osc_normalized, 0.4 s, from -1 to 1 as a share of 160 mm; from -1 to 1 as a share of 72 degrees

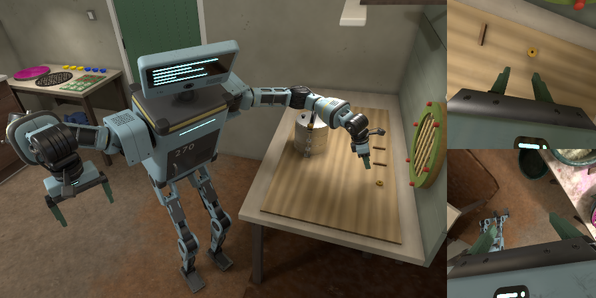R 379 -484 428, 0 0 -100, 0 -100 0, 110. L 575 598 111, 31 22 -92, 57 -82 -1, 46. Base. Camera 1036 -499 973, -67 47 -58, 61 79 -7

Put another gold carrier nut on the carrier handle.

[0.000, 0.000, 0.000, 0.000, 0.000, 0.000, -1.00, 0.347, 0.067, -0.160, 0.034, -0.049, 0.091, 0.16, 0.000, 0.000, 0.000]
